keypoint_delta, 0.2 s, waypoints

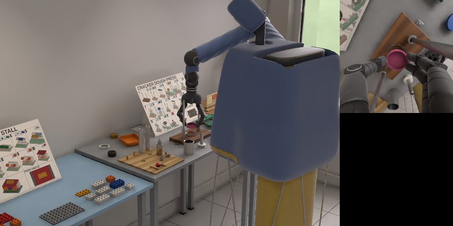R 119 984 2760, 0 100 0, 100 0 -9, 49, tips 0 -37 176, 15 35 178, -15 35 178. Base. Camera 1815, 0 32 95, 100 0 0

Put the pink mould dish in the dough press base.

R499519502515501497485501500t500510497i500491498m500491498 B500500500
